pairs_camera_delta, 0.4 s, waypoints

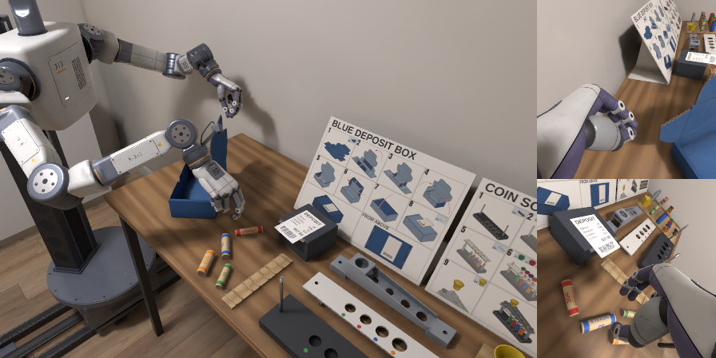R -108 77 989, 0 81 58, 83 33 -46, 41, tips 15 19 124, 24 75 125, 6 75 125, -10 40 66, -22 39 60. L -131 -221 1303, 1 100 9, -99 -1 15, 0, tips 15 -43 124, 23 -53 125, 6 -51 125, -10 -41 61, -21 -40 55. Base. Camera 1553, 0 -81 -58

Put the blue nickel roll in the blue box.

R: position x=-10 y=+50 z=-1 rotation rx=+0.2 ry=-21.0 rz=-15.3 grip=+1 thumb thumb_x=+0 thumb_y=+1 thumb_z=+0 index index_x=+0 index_y=-1 index_z=+0 middle middle_x=+0 middle_y=-1 middle_z=+0 ring ring_x=+0 ring_y=+0 ring_z=+0 little little_x=+0 little_y=+0 little_z=+0 | L: position x=+0 y=+0 z=+0 thumb thumb_x=+0 thumb_y=-4 thumb_z=-1 index index_x=+0 index_y=+0 index_z=-1 middle middle_x=+0 middle_y=+2 middle_z=-1 ring ring_x=+1 ring_y=+1 ring_z=+0 little little_x=+1 little_y=+0 little_z=+1 | base forward=+0 left=-1 turn_left=+0.0
